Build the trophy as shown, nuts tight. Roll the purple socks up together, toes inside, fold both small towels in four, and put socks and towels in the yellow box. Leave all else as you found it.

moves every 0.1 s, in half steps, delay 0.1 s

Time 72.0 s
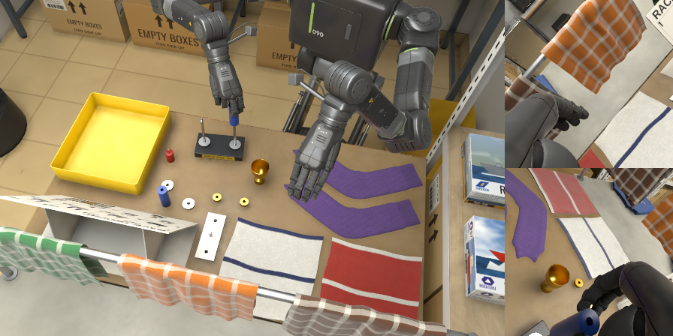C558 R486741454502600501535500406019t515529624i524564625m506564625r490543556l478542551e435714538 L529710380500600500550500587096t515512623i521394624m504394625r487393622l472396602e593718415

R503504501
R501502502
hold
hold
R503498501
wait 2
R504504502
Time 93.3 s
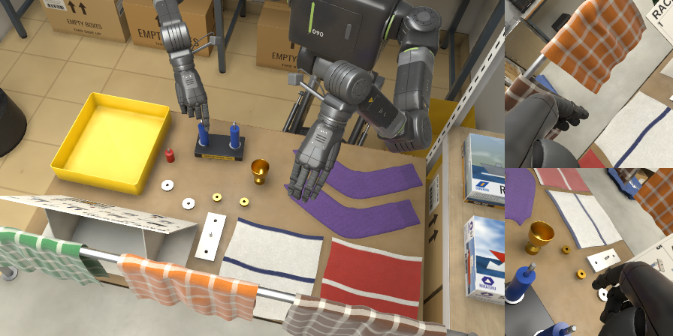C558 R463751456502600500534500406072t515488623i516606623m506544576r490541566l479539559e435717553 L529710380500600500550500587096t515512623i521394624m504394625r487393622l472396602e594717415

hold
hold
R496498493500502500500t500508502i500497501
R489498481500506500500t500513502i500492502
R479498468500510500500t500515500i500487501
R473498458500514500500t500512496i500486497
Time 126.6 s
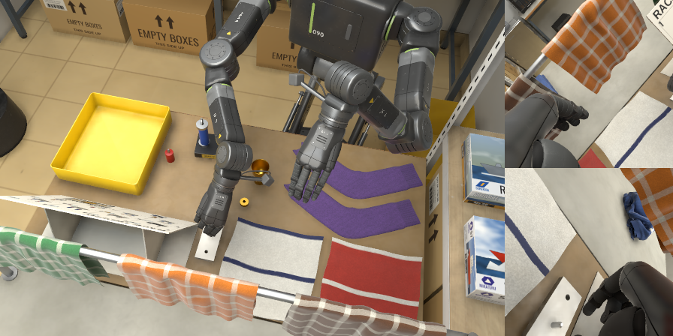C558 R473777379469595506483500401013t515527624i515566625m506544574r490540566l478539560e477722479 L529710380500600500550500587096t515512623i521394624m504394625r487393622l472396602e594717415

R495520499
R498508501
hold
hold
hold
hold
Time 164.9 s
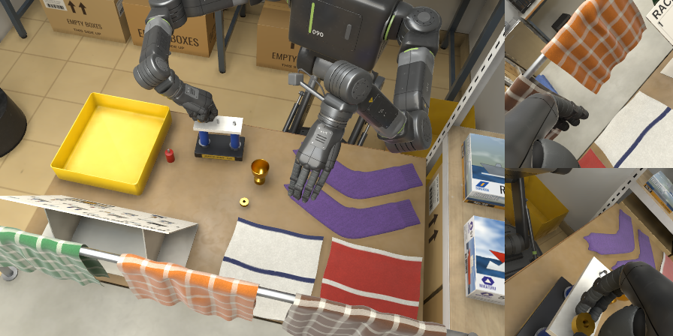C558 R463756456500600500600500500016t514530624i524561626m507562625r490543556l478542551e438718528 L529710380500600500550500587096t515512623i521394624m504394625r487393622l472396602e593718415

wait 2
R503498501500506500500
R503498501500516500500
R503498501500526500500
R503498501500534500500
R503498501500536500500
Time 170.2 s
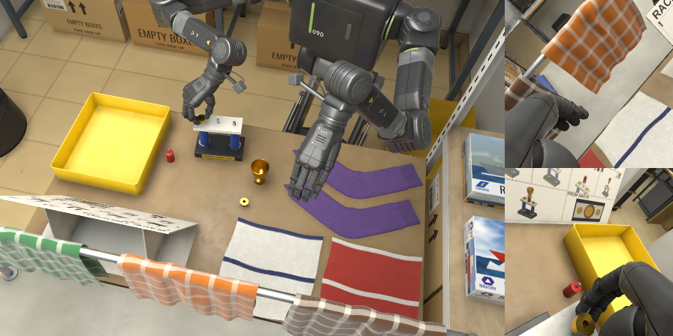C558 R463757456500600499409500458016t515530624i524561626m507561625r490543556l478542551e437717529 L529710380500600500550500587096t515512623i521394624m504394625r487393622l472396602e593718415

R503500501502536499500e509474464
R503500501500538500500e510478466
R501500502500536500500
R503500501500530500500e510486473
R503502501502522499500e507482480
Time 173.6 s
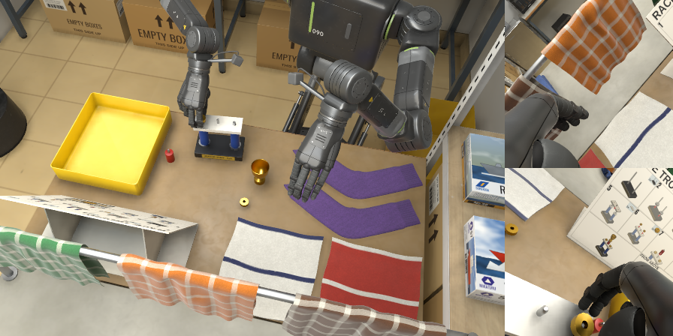C558 R463756456499600501479500402030t515524625i523569625m507569625r490540566l479539560e434706551 L529709380500600500550500587096t515512623i521394624m504394625r487393622l472396602e594717415

R500498500499424498500
R500496500499424498500
R503496501500424500500
R503498501500424500500
R504498500500422500500e499506463
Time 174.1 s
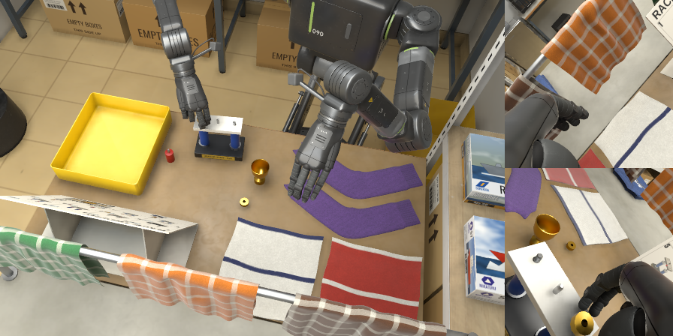C558 R463756456500600501543501410030t515524625i523569625m507569625r490540566l479539560e434707553 L529710380500600500550500587096t515512623i521394624m504394625r487393622l472396602e594717415

R503498501500422500500
R503496501498422501500
R503498501500424500500
R503498501500424500500e507506438
R503498501500424500500
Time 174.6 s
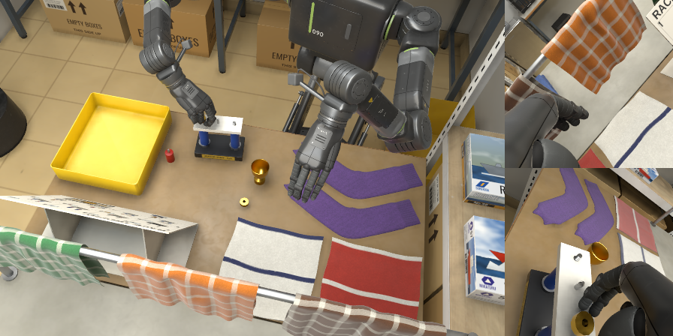C558 R463756456500600500589500455030t515524625i523569625m507569625r490540566l479539560e434710542 L529710380500600500550500587096t515512623i521394624m504394625r487393622l472396602e594717415

R503498501500432500500
R503498501500446500500
R503498501500464500500
hold
hold
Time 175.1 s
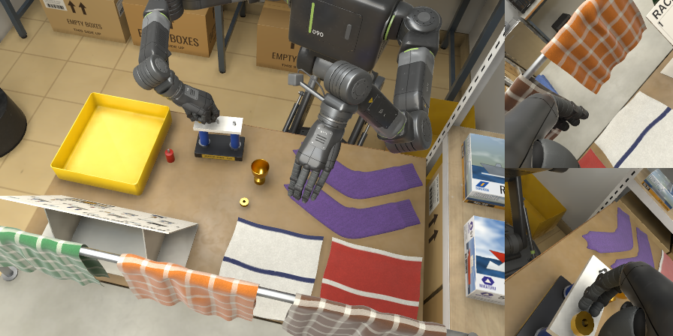C558 R463757456501600500600499500030t515524625i523569625m507569625r490540566l479539560e437711529 L529710380500600500550500587096t515512623i521394624m504394625r487393622l472396602e594717415

hold
Rt500504500i500498500m500498500
Rt500506500i500496500m500496500
Rt500506500i500495500m500496500
Rt500505500i500495500m500496500
Rt500500499i500495500m500496500
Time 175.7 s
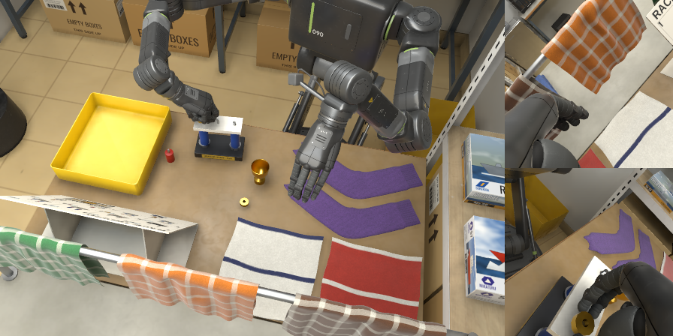C558 R463757456501600500600499500022t515529625i523566625m507566625r490540566l479539560e437711528 L529710380500600500550500587096t515512623i521394624m504394625r487393622l472396602e594717415

Ri500501500m500496501
Rt500502499i500498499m499500500
Rt501511498i499495499m499498499r500500499l500500499
Rt501517496i499491498m500495497r500500497l500500497
Rt501517495m500494497l501500497
Ri499491497r500500497
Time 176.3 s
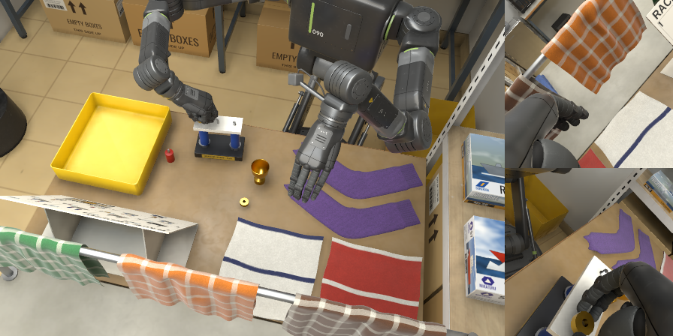C558 R463757456501600500600499500018t515531624i524564626m506563625r490540565l479539558e437711528 L529710380500600500550500587096t515512623i521394624m504394625r487393622l472396602e594717415

Rt502515496r500500497l501501498
Rl500500498
Rr500500497l500500498
Rl500500498
Rr500501497l500501498
R504496502500504500500
R504496502500510500500l500501498
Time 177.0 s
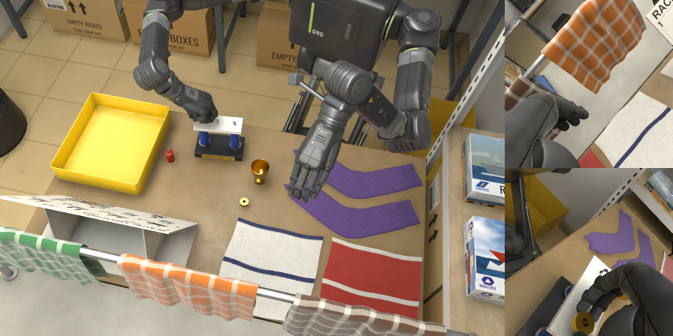C558 R463757456500600500600500500017t515531624i524564625m506562625r490540559l479540553e437711528 L529710380500600500550500587096t515512623i521394624m504394625r487393622l472396602e594717415

R504498502500520500500r500501498e495492519
R504498502500530500500t502517495i498491497
R504498502500538500500t503519494i498490497m500494498r499501499l500501499
R503498501500540500500t505521493i498489497m500492497r499502499
R503498501500540500500t505522493
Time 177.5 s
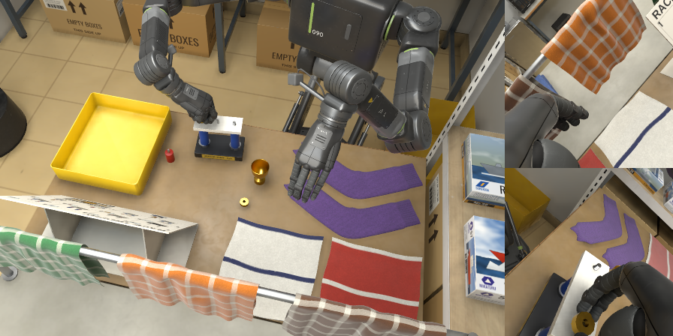C558 R463757456500600500598500481017t513531624i524563625m506562624r490542556l478541551e436710534 L529710380500600500550500587096t515512623i521394624m504394625r487393622l472396602e594718415

R503498501500540500500t506522493
R503498501498538501500
R504498502498538501500t505519493m499493497
R505498501500540500500t505521492i498488496m499492497
R504498500500540500500t504519493i498489496m500493497
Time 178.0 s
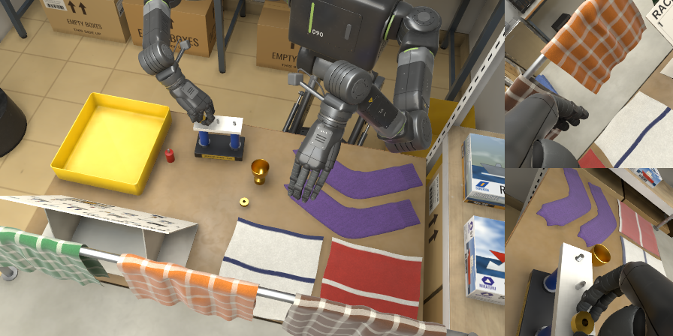C558 R462757456500600500586500449016t515531624i524564626m506562625r490543556l478542551e434710542 L529710380500600500550500587096t515512623i521394624m504394625r487393622l472396602e594718415

R504498500500540500500t505521493i498488496e499488529
R503498501500540500500
R503498501500538500500t505520494i498490497m499494498
R503498501500538500500t505522492i498489496m499493497
R503498501498540501500t504520494i499490497m500494498
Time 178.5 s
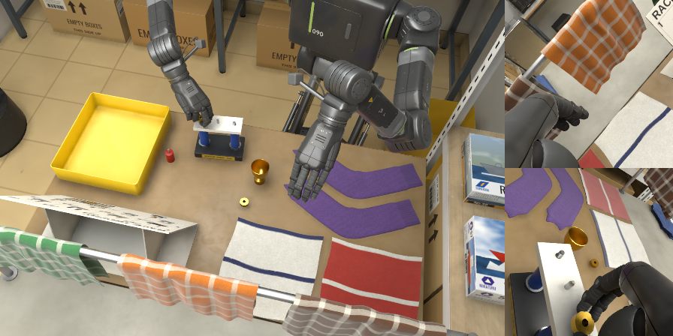C558 R463757456501600500564500423017t515531624i524563625m506562624r490543556l478542551e434708549 L529710380500600500550500587096t515512623i521394624m504394625r487393622l472396602e594717415

R504498500498540501500t505522492i499488496
R504498500500540500500
R504498500500540500500m499493497
R504498500500540500500
R504498500500538500500
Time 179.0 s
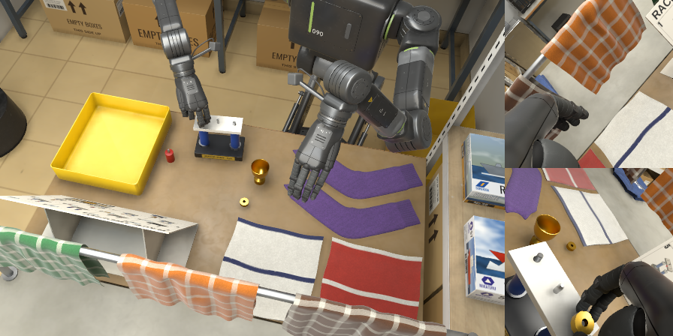C558 R462757456500600500534500406016t515531624i525563625m506562625r490543556l478542551e434707554 L528710380500600500550500587096t515512623i521394624m504394625r487393622l472396602e594717415

R504498500500538500500
R504498500501540502500
R504498500501540502500e499490494
R504498500501540502500
R503498498500540500500
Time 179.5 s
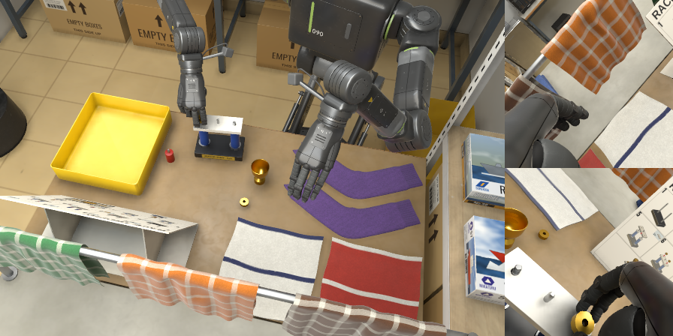C558 R463757456500600500501500400016t515531624i525563625m505561624r490543556l478542551e434706554 L529710380500600500550500587096t515512623i521394624m504394625r487393622l472396602e594718415

R503498498500540500500
R503498498500540500500
R503498498501540502500
R503498498501540502500
R503498498501538502500
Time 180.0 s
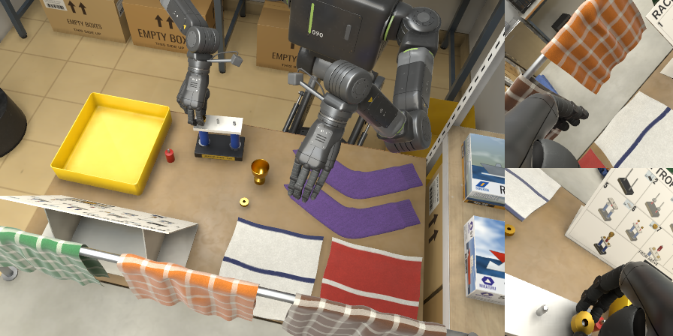C558 R463757456501600500467500406016t515531624i525563625m505561624r490543556l478542551e434705550 L529710380500600500550500587096t515512623i521394624m504394625r487393622l472396602e593718415

R502498499500540500500
R502498499500540500500
R502498499501540502500
R502498499501540502500
R502498499501540502500e507492456
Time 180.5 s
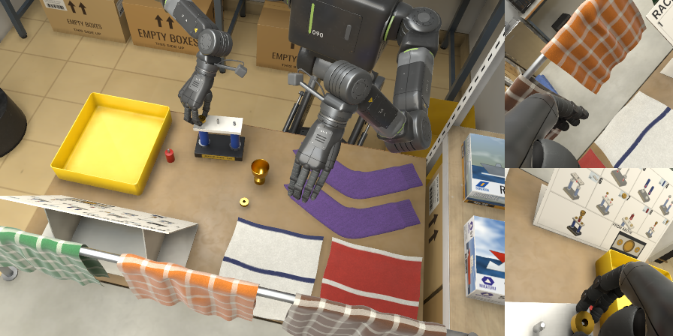C558 R463757456501600499438500422016t515531624i525563625m505561624r490543556l478542551e434705543 L529710380500600500550500587096t515512623i521394624m504394625r487393622l472396602e593718415

R502498499501540502500t506522493i497487496m501494498
R502498499501540502500
R503500501503540501500
R502498499503540501500
R502498499501540502500
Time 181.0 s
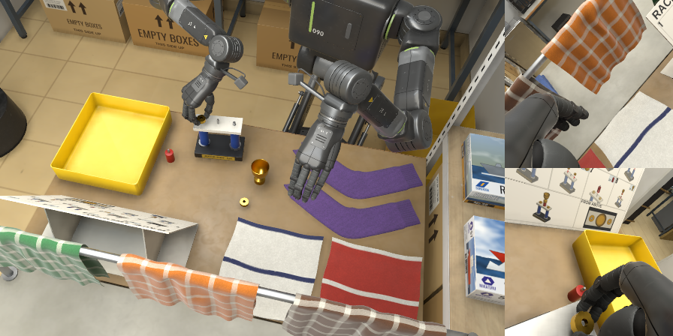C558 R463757456500600499415500447016t515531624i524563626m507562625r490543556l478542551e436705533 L529710380500600500550500587096t515512623i521394624m504394625r487393622l472396602e594717415

R502498499501540502500
R502500499500540500500e511492461
R502500499502540499500e515478459
R502498499503540501500e514472461
R502498499501536502500e513478467
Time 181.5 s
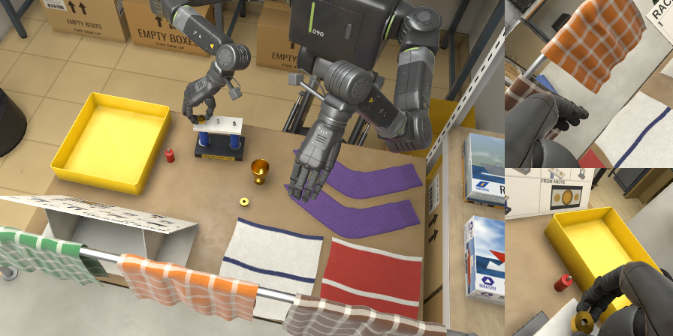C558 R463757456500600499402500478016t515531624i524563626m507562625r490543556l478542551e438703523 L529710380500600500550500587096t515512623i521394624m504394625r487393622l472396602e594718415

R500500500501528502500e511482475
R500500500500520500500
R500498500
hold
R500500500503500501500
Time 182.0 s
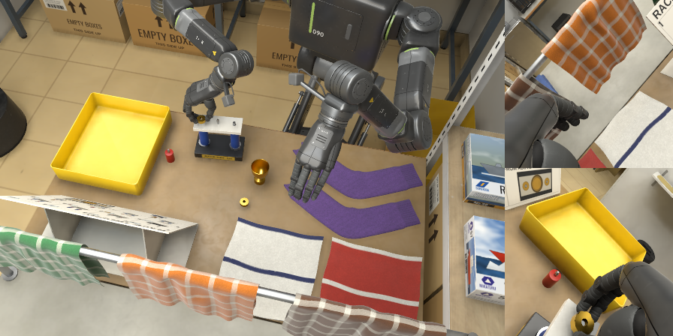C558 R463757456500600499400500500016t515531624i524563626m507562625r490543556l478542551e441700518 L529710380500600500550500587096t515512623i521394624m504394625r487393622l472396602e593717415

hold
hold
Rt504517495i498490497m499496499
Rt501506499i499497499m500499500
Rt500499500i500501500m500501500
Rt501499500i500501500m501501500
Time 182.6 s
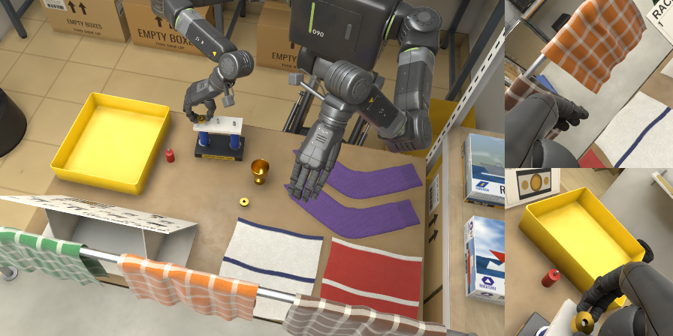C558 R463757456500600500400500500017t515530625i523563626m506562625r490543556l478542551e441700518 L529710380500600500550500587096t515512623i521394624m504394625r487393622l472396602e593718415

Rt501499500i500502500m500502500
Rt501499500i500503500m500502500
Rt501495500i500505500m500506500r500499501l500499501
Rt501495499r500499502
Rt500497499r500498506l501498505
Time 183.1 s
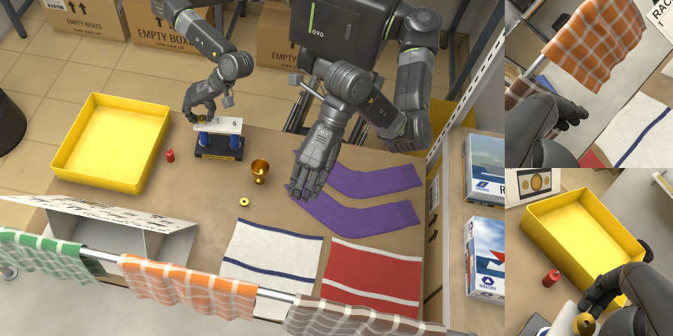C558 R463757456500600500400500500025t515526625i524567626m506566625r490543556l478542551e441700518 L529710380500600500550500587096t515512623i521394624m504394625r487393622l472396602e593718415

Rr500499504l501499503
R501496502500498500500t500501500r500497504l501499506
R501496502500486500500r500499505e497482511
R501498502500470500500l500499504e494472522
R503498501500448500500r500501503
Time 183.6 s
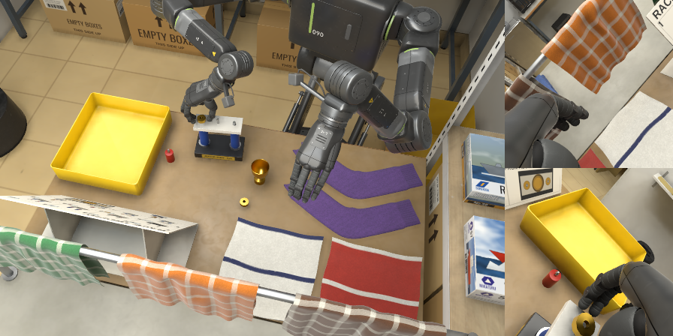C558 R463757456500600500400500497031t515524624i524570626m507570625r490539563l479539558e441699519 L529710380500600500550500587096t515512623i521394624m504394625r487393622l472396602e593718415

R501498502500434500500e481488558
R501496502499426498500e479506573
R502498503499424498500
R502500503500424500500
R501498502498424501500
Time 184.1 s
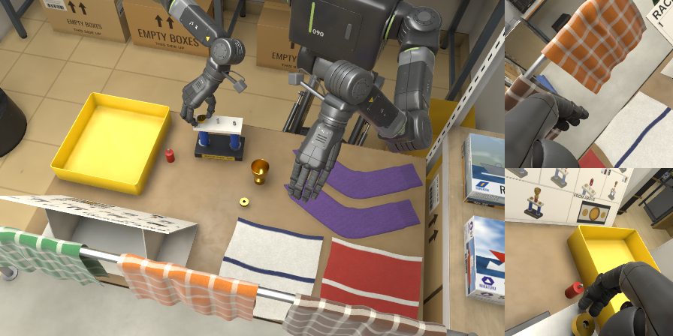C558 R463757456500600501416501445030t515524624i524570626m507570625r490540566l478539560e436697533 L529709380500600500550500587096t515512623i521394624m504394625r487393622l472396602e594717415

R500496500497424499500
R503496501499424498500
R503498501499424498500
R503498501499424498500e499504545
R500498500500426500500
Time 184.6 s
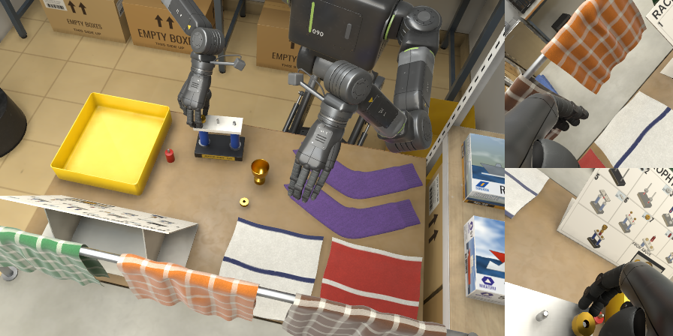C558 R463757456500600501468501405030t515524624i524570626m507570625r490540566l478539560e434700549 L529710380500600500550500587096t515512623i521394624m504394625r487393622l472396602e594717415

R500496500500426500500
R501498502499424498500
R503498501499424498500
R503496501497424499500
R503498501498422501500
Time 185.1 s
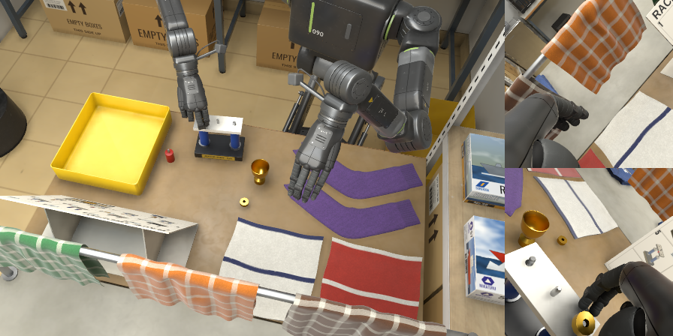C558 R463757456500600501531500405030t515524624i524570626m507570625r490540566l478539560e434702554 L529710380500600500550500587096t515512623i521394624m504394625r487393622l472396602e594717415

R503498501500424500500e499506456
R504498500500424500500
R503496501500424500500
R503496501500424500500
R503498501500424500500e508506432
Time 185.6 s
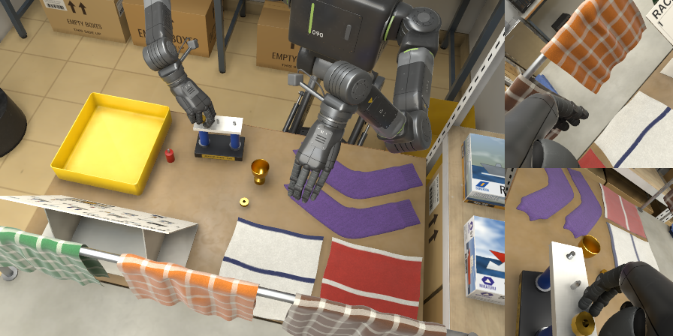C558 R463757456500600500582500443030t515524624i524570626m507570625r490540566l478539560e434704544 L529710380500600500550500587096t515512623i521394624m504394625r487393622l472396602e593718415

R503498501500426500500
R503498501500438500500
R503498501500454500500
R503498501500474500500
hold
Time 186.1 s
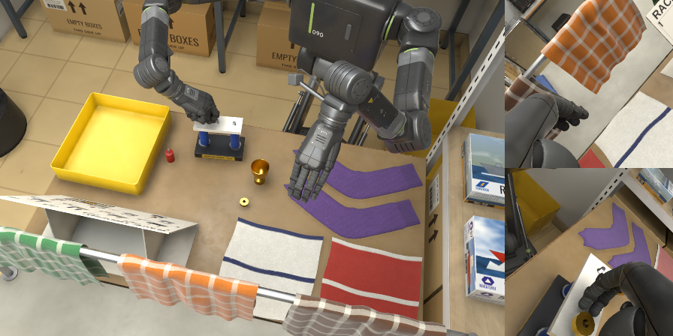C558 R463757456501600500600499496030t515524624i524570626m507570625r490540566l478539560e437706530 L529710380500600500550500587096t515512623i521394624m504394625r487393622l472396602e593718415

hold
hold
Lm500501500
Li498500500m500515500r500508501l500501501
Li496500500m500547485r500538496l502520507
Li495500500m501555465r502563471l505552498
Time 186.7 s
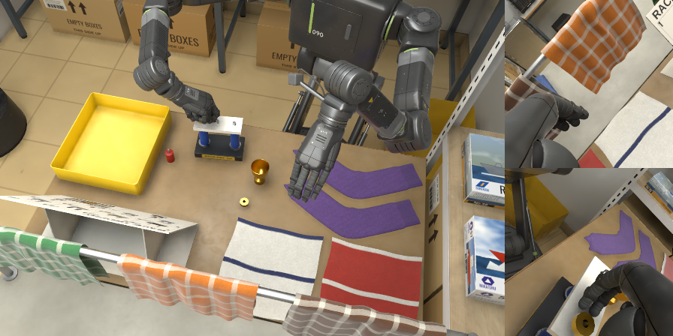C558 R463757456501600500600499501030t515524624i524570626m507570625r490540566l478539560e437706528 L529710380500600500550500587096t515512623i521394624m504398625r488395622l472396602e593718415

Lm502541453r502553450l507562471
Li498500500m502517465r502525452l505540452
Lr501504474l502513464
Ll500500483
Lr500500498
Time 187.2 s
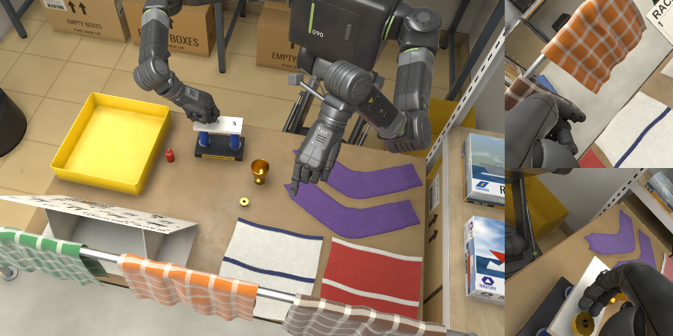C558 R463757456501600500600499501030t515524624i524570626m507570625r490540566l478539560e437706528 L529710380500600500550500587071t515512623i515395624m506456576r490460569l479462565e593718415

Lr500500498l500499497
L499504503498496501500
L494512506497492502500
L486522511494486506500e504516502
L480532517491480508500l501500500e507522503
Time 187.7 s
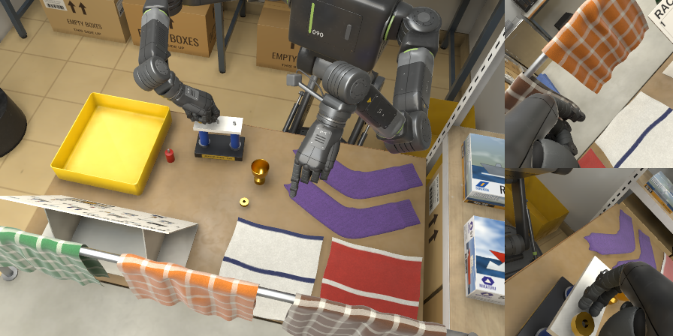C558 R463757456501600500600499501030t515524624i524570626m507570625r490540566l478539560e437706528 L528711380500600499547501588071t515512623i515394624m506457575r490460566l478461560e593719415

L476542522488476512500e509528504
L467554531486474515500e509536504
L464562540485476521500e510540506
L461570551486478527500e512544509
L460574566489482532500e515546510
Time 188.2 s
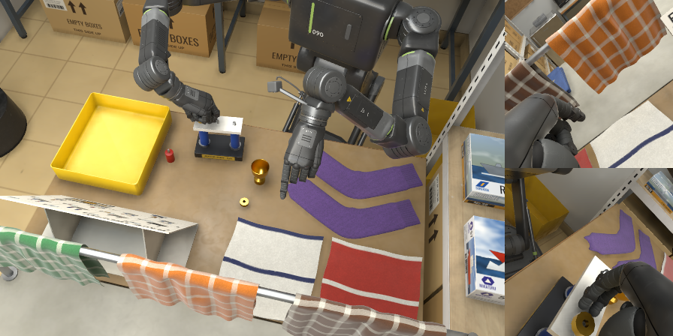C558 R463757456501600500600499501030t515524624i524570626m507570625r490540566l478539560e437706528 L520723386490599487528515595071t515512623i515394624m506457575r490460566l479461560e595726416

L460578582491486536500e516548511
L464582596496492540500e517550513
L470580609502496543500e519548516
L478578620511500545500e522548517
L488570624515504545500e521544515
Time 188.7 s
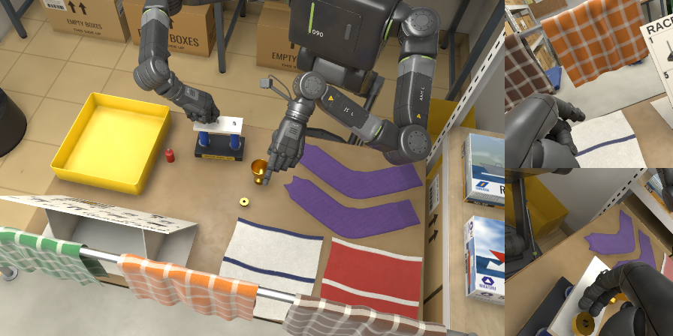C558 R463757456501600500600499501030t515524624i524570626m507570625r490540566l478539560e437706528 L509742407462590479511527596071t515512623i515394624m506457575r490460566l479461560e600738419

L499564627521506543500e521542515
L506552622525508538500e519538516
L513540611527508533500e519532516
L516530597528508527500e517526513
L517522579525506522500e513520511
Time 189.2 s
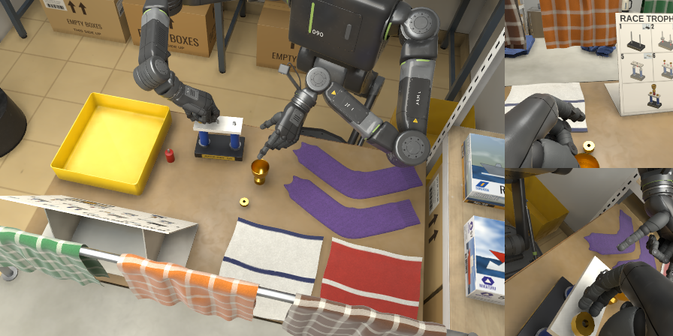C558 R463757456501600500600499501030t515524624i524570626m507570625r490540566l478539560e437706528 L507757438432574496508513599071t515512623i515394624m506457575r490460566l479461560e604748423

L513514557519504517500e510514508
L511508538512502509500e506508506
hold
L503498505
hold
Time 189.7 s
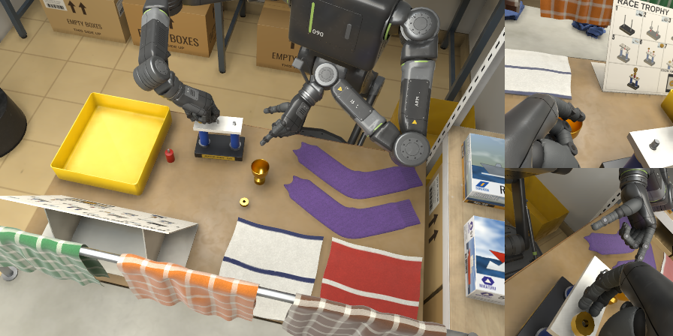C558 R463757456501600500600499501030t515524624i524570626m507570625r490540566l478539560e437706528 L509760451424564508510500600071t515512623i515394624m506457575r490460566l479461560e606751425

hold
hold
hold
L503496501
L505494501
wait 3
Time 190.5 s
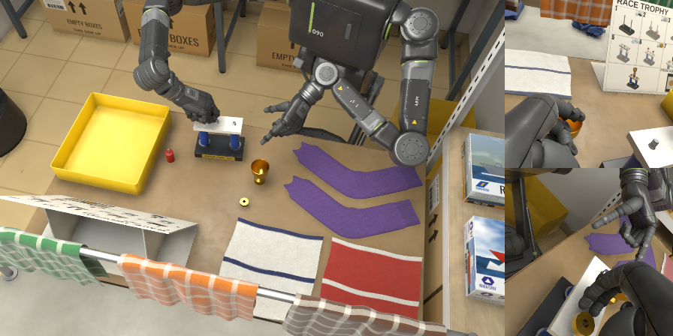C558 R463757456501600500600499501030t515524624i524570626m507570625r490540566l478539560e437706528 L510760451424565508510500599071t515512623i515394624m506457575r490460566l479461560e606751425

L498504501t500496501i500504501
L492512502t500495501
L486520504t500496501i500504501
L481526504
L479532503
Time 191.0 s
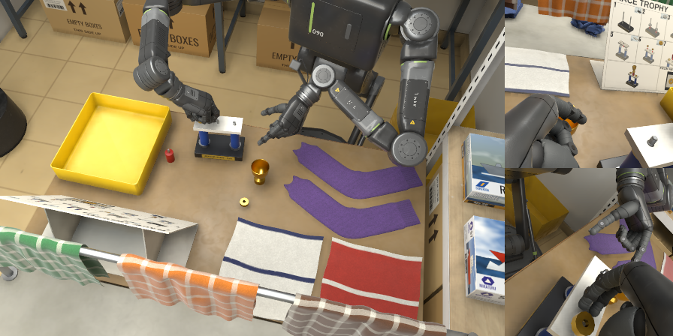C558 R463757456501600500600499501030t515524624i524570626m507570625r490540566l478539560e437706528 L507762451424565508510500599064t515508624i515399625m506457575r490460566l479461560e606753426

L474536504e489512509
L474538504e487512510
L474538504e486514511
L474538504e487516513
L474536504e487514513
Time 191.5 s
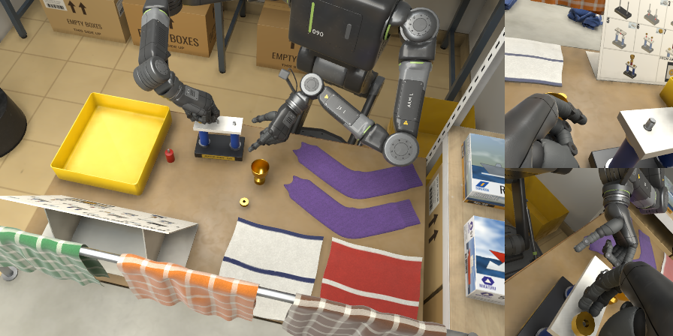C558 R463757456501600500600499501030t515524624i524570626m507570625r490540566l478539560e437706528 L500772452424565508510500599064t515507624i515400625m506457575r490460566l479461560e602756429

L477538504e489514513
L480540502e492516514
L483540503e494516513
L485540502e494514513
L488536503e494512510
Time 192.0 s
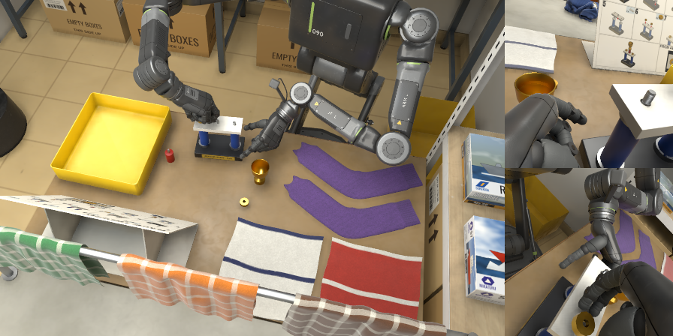C558 R463757456501600500600499501030t515524624i524570626m507570625r490540566l478539560e437706528 L494783453424565508510500599064t515507624i515400625m506457575r490460566l479461560e599760432

L489530502
L492526502
L494520501
L497514502
L498508501
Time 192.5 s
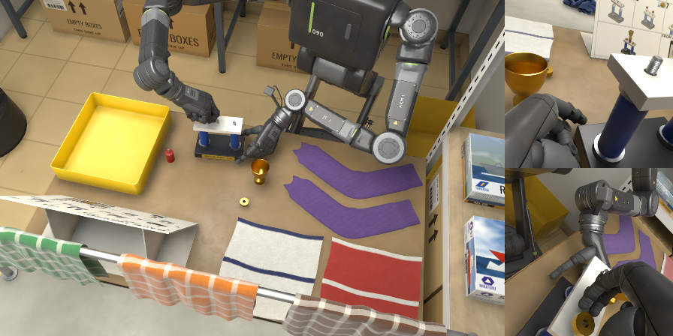C558 R463757456501600500600499501030t515524624i524570626m507570625r490540566l478539560e437706528 L491790453424565508510500599064t515507624i515400625m506457575r490460566l479461560e598763435

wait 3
Lt500495500i500506500
hold
Lt500495500i500505500
Lt500495500i500505500
Lt500495500i500506500
